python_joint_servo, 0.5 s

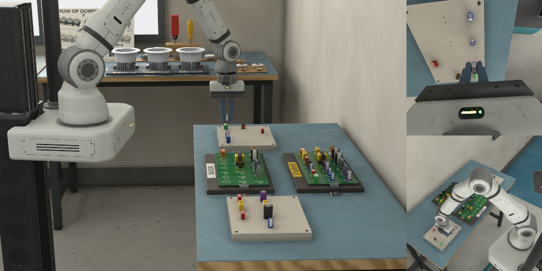R joints -36 36 113 0 31 117, 455 288 76, 0 0 -100, -99 -16 0, 14. Torso joints 546. Base. Camera 670 -1866 680, -13 95 -29, 99 13 -1
arm.servo_j([-0.630, 0.628, 1.975, -0.004, 0.536, 2.048])
arm.gripper.move(0.014)
torso.move(0.546)
base.move(0.000, 0.000, 0.000)

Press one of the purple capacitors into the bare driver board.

arm.servo_j([-0.436, 0.544, 2.073, -0.005, 0.525, 1.854])
arm.gripper.move(0.000)
